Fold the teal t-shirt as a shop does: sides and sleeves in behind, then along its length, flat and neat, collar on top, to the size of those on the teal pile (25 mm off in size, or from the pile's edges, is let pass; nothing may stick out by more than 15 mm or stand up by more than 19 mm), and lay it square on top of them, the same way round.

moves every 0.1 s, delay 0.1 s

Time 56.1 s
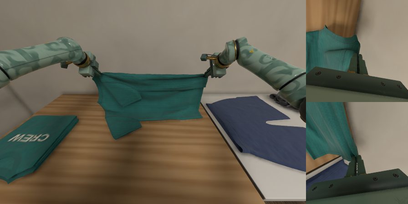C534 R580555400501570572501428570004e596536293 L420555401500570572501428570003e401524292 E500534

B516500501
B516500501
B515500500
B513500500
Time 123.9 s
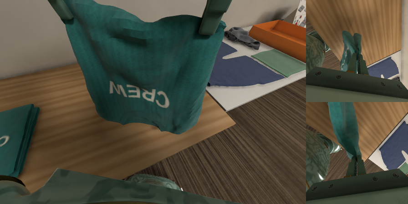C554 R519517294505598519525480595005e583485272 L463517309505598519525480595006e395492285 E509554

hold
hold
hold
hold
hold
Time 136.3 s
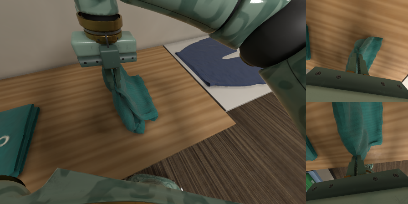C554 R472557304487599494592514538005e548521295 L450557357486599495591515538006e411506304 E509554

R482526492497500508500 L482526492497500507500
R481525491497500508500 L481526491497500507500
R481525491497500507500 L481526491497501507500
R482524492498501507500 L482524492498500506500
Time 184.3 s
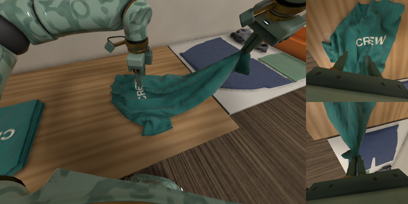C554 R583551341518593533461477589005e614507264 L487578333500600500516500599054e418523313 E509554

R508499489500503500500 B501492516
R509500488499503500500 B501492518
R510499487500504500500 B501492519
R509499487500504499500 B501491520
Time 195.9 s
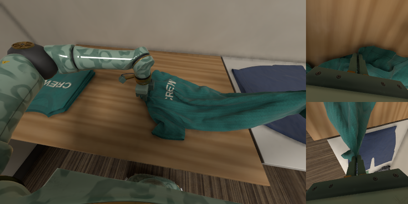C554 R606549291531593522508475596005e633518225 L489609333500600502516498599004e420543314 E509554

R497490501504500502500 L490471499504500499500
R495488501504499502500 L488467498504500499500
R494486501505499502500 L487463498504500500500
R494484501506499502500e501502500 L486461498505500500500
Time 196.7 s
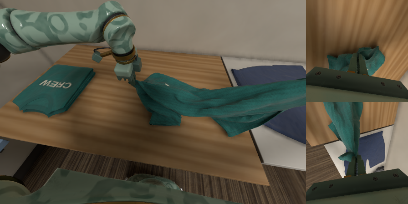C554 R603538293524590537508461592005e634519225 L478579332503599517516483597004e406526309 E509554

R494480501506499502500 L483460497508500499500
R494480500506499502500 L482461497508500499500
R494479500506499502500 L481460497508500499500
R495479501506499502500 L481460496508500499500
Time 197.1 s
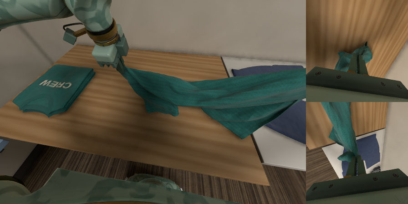C554 R600530293521587544508453588005e633517225 L470561331504596528516472595004e398518302 E509554

R495478501506499502500 L481460496508500499500
R494478500506499501500 L481461496508500499500
R494477500506500501500e498496506 L480460496509500499500
R495477501506500502500e498498507 L481461496509500499500e485485479
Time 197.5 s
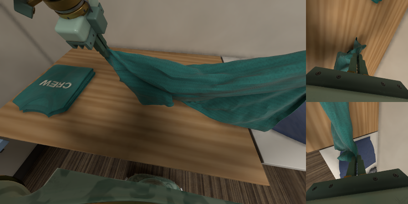C554 R598521293519583552508446584004e632515225 L462544330506592539515460591004e390512294 E509554

R495477501506499502500 L481461496508500499500
R495477500506499502500 L482461495508500499500
R495476500507499502500 L482461494508500499500
R495476501507500501500 L483461495508500499500
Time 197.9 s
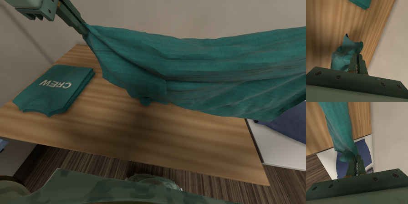C554 R596511294516579559509439579004e631512227 L454527328508586550514449585004e384506286 E509554

R496476500506500501500 L483461495509500499500
R496475500506500501500 L484460494509500499500
R496475500506500501500 L484461493509500498500
R496475500506500500500 L485461494509500498500
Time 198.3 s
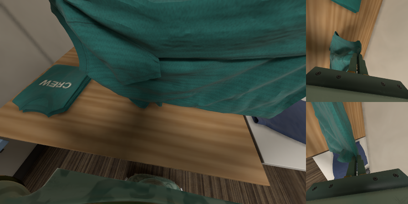C554 R594500294514574566510433573004e630509228 L447510326510579560514439578004e381503278 E509554

R496474500507500500500 L485462494509499499500e497495491
R496475500506500500500 L486464493508499499500e499497496
R497476500506499500500 L487465494508500499500e500497496
R497478500505500500500 L488469495507500499500
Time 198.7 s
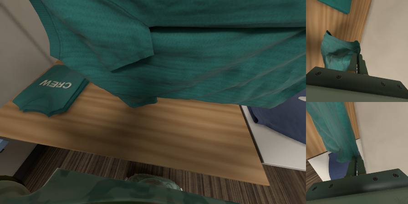C554 R592490295514568572510427567004e628504229 L441494323512571569512430570004e379501274 E509554

R497480500505500501500 L490473495506500499500
R498483500504500501500 L491477495506500499500
R499486499503500500500 L493480496505500500500
R499489500503500499500 L495485497504499500500e501497500
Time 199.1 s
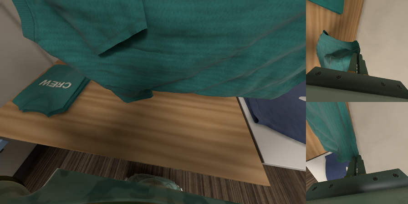C554 R591481295513564576510423563004e626500230 L436483321513564575511424564004e379499271 E509554

R500492500 L496489498e501499502
R500496500501500500500 L498494499501500500500
L499498499501500500500
hold
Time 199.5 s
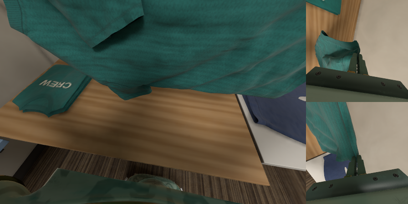C554 R591479295513562577510422561004e625499230 L435480321513563577511422562004e379498272 E509554

hold
hold
hold
hold
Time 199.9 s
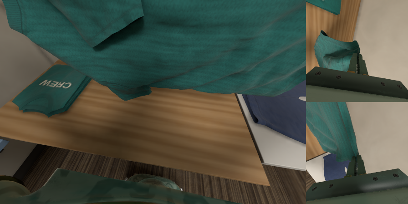C554 R591479295513562577510422561004e625499230 L435480321513562577510422561004e379498271 E509554

hold
hold
hold
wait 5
R500502499 L499502500
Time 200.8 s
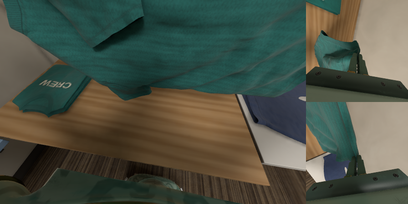C554 R591479295513562577510422561004e625499230 L435480321513562577510422561004e379498271 E509554

R500506499 L499506500
R501510500 L500510500
R501512500 L500512500
R501515501 L500514501
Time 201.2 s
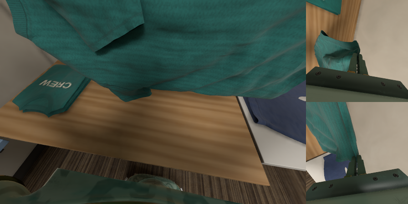C554 R591482295513562577510421561004e626501230 L435483321513562577510422561004e378500272 E509554

R501518502 L500517503
R501521503 L500520504
R502522504 L500522505
R502523506 L501523507
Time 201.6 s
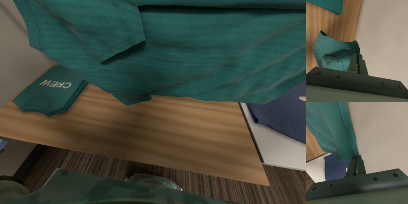C554 R591490296513562577510421561004e629506229 L435491322513562577510422561004e376505272 E509554

R502524509 L501524510500500499500
R503524513500500501500 L502523514
R503523517 L502522517
R503521519 L503521519
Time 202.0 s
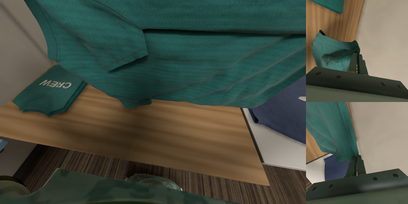C554 R592501301513562577510422561004e631512229 L436501327513562577510422561004e374511274 E509554

R504520520 L503520520
R504520520 L502520520
R504520520 L502519520
R504520521 L503519521
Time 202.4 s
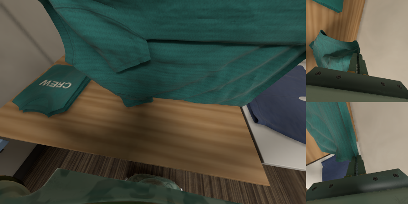C554 R594509310513562577510422561004e632516231 L438510336513562577510422561004e373516276 E509554

R504519521 L503519521
R504519521 L503518522
R503518522 L503517522
R504516522 L503516522
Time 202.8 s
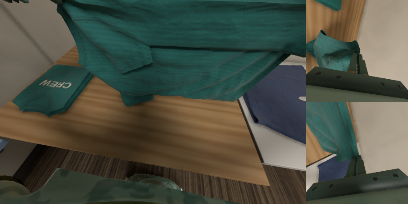C554 R595518319513562577510422561004e633520233 L439518345513562577510422562004e374520279 E509554

R504516523 L503515523
R504514524 L503513524
R504512524 L503512525e506503509
R504510525 L504510526e507501510
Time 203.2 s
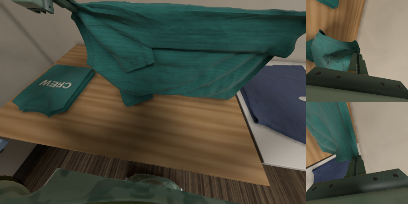C554 R597524329513562577510422561004e632522238 L441524355513562577510422562004e376523283 E509554

R505510526 L504509526e507501511
R505509527 L504509526
R505509527 L504509527
R504509527 L504509527
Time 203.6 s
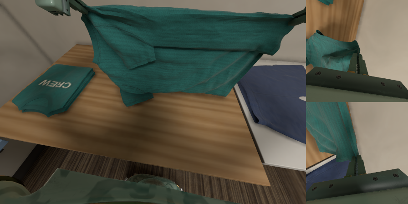C554 R598528340513562577510422562004e630523244 L443528366513562577510422562004e379523287 E509554

R504510526 L503510526
R505512525 L503511525
R505513524 L504512524
R504514523 L503513523
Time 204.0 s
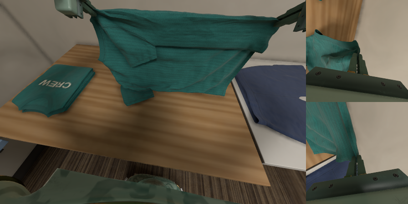C554 R600533351513562577510422562004e628524250 L445533377513562577510422562004e384525293 E509554

R504513520 L503513520
R503512517 L502512517
R503511514 L502510515
R502509512501500500500 L501509513
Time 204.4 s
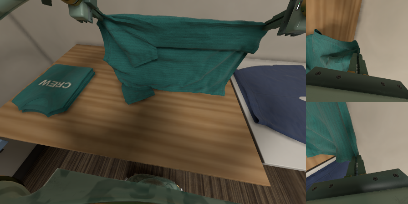C554 R602539360513562577510422561004e626526256 L446539386513562577510422562004e387527297 E509554

R502508510 L501508510
R502506507 L500506507
R501504505 L500503505
R501502503 L500501502
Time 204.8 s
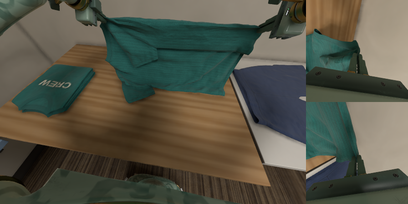C554 R602542364513562577510422561004e625528258 L447542390513562577510422561004e390529299 E509554

R501500500 L500500500
hold
hold
hold
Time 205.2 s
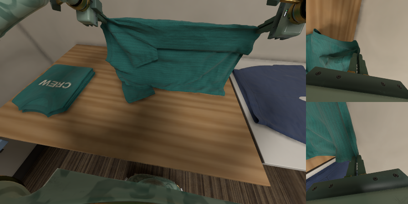C554 R603543364513562577510421561004e625528259 L447543390513562577510422561004e390529299 E509554

hold
hold
hold
hold
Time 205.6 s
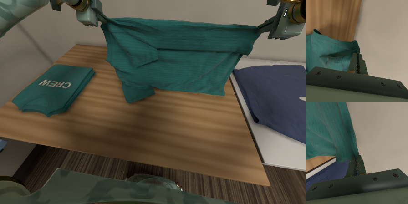C554 R603543364513562577510421561004e625528259 L447543390513562577510422561004e390529299 E509554

hold
hold
hold
hold
hold
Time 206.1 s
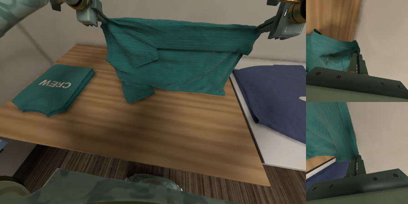C554 R603543364513562577510421561004e625528259 L447543390513562577510422561004e390529299 E509554

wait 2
R500500497 L499501497
R499502494 L499502495
R499504492499500500500 L499504492500500500500
R499505490 L498505490499500500500
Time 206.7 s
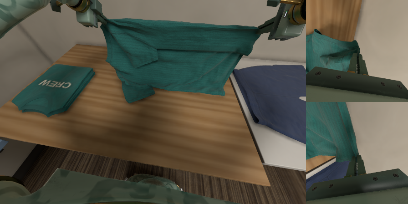C554 R602543363513562577510421561004e625529258 L447543389513562577510422561004e389530299 E509554

R499507488 L497507488
R498508486499500500500 L497508486499500500500
R498510484498500501500 L498510483499500500500
R498512482 L497512482498500500500
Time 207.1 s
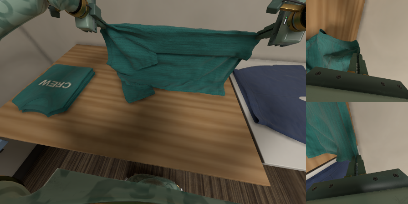C554 R602546359513563577510422562004e627530255 L446547385513563576510422562004e386531296 E509554

R497515480498500500500 L497514481e490501490
R497516479497500500500 L497515480498500501500
R498516480 L496516480497500501500
R498517481498500500500 L496518481
